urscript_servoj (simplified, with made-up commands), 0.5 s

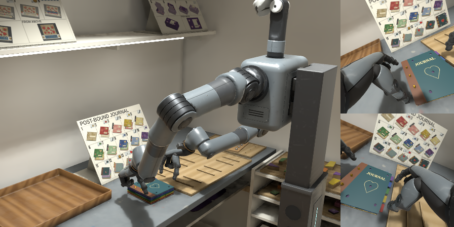R joints 21 10 -74 92 -16 -80 103, 431 120 69, 7 23 -97, 96 -27 1, 41, tips 17 7 124, 27 85 125, 6 44 75, -13 40 67. L joints 25 84 -79 103 -22 -8 125, 467 302 61, -2 -28 -96, -100 3 1, 65, tips 17 9 123, 29 -101 125, 6 -44 75, -13 -40 66. Torso joints 778. Base. Camera -516 1480 806, 55 -79 -27, -82 -58 3
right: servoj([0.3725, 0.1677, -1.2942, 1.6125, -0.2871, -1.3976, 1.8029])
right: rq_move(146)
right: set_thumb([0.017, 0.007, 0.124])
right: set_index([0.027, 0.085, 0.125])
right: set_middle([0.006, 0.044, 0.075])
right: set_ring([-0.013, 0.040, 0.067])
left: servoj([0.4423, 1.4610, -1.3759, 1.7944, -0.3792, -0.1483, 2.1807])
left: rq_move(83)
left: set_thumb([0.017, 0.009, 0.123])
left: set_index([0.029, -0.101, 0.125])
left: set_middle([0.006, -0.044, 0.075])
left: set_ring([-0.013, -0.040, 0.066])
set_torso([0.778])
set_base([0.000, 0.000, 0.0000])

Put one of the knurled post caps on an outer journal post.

right: servoj([0.2939, 0.3095, -1.1746, 1.7976, -0.2756, -1.5332, 1.8063])
right: rq_move(209)
right: set_thumb([0.017, 0.024, 0.124])
right: set_index([0.026, 0.069, 0.125])
left: servoj([0.5164, 1.5309, -1.4364, 1.8694, -0.3224, -0.1578, 2.1630])
set_base([0.000, 0.000, -0.0001])
